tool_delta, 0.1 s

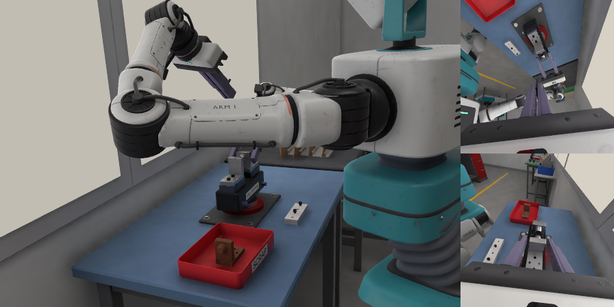R 18 344 1166, -33 57 -75, -92 0 40, 54. L -13 142 1041, 45 67 59, -75 -8 66, 4. Base. Camera 1355, -2 27 96, 100 6 0

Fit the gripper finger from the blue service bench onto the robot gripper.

R501500500 L500500500500500500496 B500500500
